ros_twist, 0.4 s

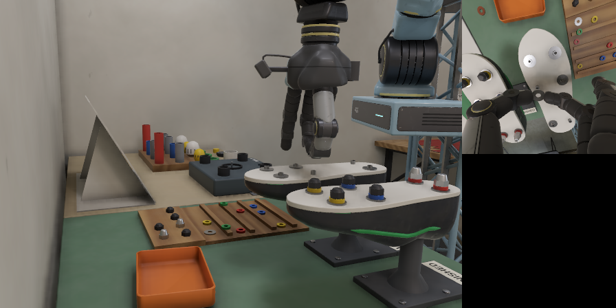R 405 511 200, 0 0 -100, 4 -100 0, 17, tips 0 -22 158, 30 106 171, 0 18 160, -30 106 170. Camera 526 1162 316, 2 -98 -18, -100 -3 1

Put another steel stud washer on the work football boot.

twist: {linear: {x: 0.003, y: 0.006, z: -0.036}, angular: {x: 0.00, y: 0.00, z: 0.00}}
gripper: {position: 0.002}
thumb: {thumb_x: 0.000, thumb_y: 0.000, thumb_z: 0.000}
index: {index_x: 0.000, index_y: 0.000, index_z: 0.000}
middle: {middle_x: 0.000, middle_y: 0.000, middle_z: 0.000}
ring: {ring_x: 0.000, ring_y: 0.000, ring_z: 0.000}
